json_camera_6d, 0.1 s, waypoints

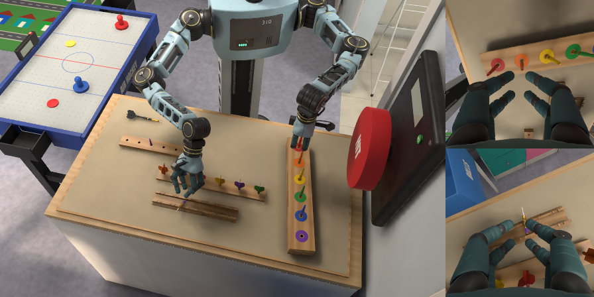R -122 137 1184, -19 90 39, -83 -36 43, 17, tips 18 -17 131, 19 16 131, -19 17 131, -19 -16 131. L 261 -19 1217, 1 58 82, -28 79 -55, 16, tips 18 16 131, 19 -16 131, -19 -16 131, -19 15 131. Base. Camera 1142, 0 -58 -81
{"right": {"position": [-0.122, 0.137, 1.184], "rotation": [-0.532, 0.244, -0.811, -0.826, -0.360, 0.434], "gripper": 0.017, "thumb": [0.018, -0.017, 0.131], "index": [0.019, 0.016, 0.131], "middle": [-0.019, 0.017, 0.131], "ring": [-0.019, -0.016, 0.131]}, "left": {"position": [0.261, -0.019, 1.217], "rotation": [0.961, 0.218, -0.172, -0.277, 0.786, -0.552], "gripper": 0.016, "thumb": [0.018, 0.016, 0.131], "index": [0.019, -0.016, 0.131], "middle": [-0.019, -0.016, 0.131], "ring": [-0.019, 0.015, 0.131]}, "base": [0.000, 0.000, 0.000]}

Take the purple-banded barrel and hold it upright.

{"right": {"position": [-0.146, 0.176, 1.176], "rotation": [-0.317, 0.264, -0.911, -0.864, -0.477, 0.162], "gripper": 0.016, "thumb": [0.019, -0.017, 0.131], "index": [0.019, 0.016, 0.131], "middle": [-0.019, 0.016, 0.131], "ring": [-0.019, -0.015, 0.130]}, "left": {"position": [0.261, -0.021, 1.214], "rotation": [0.982, 0.145, -0.120, -0.188, 0.803, -0.565], "gripper": 0.017, "thumb": [0.018, 0.017, 0.131], "index": [0.019, -0.016, 0.131], "middle": [-0.019, -0.015, 0.131], "ring": [-0.019, 0.015, 0.131]}, "base": [0.000, 0.000, 0.000]}
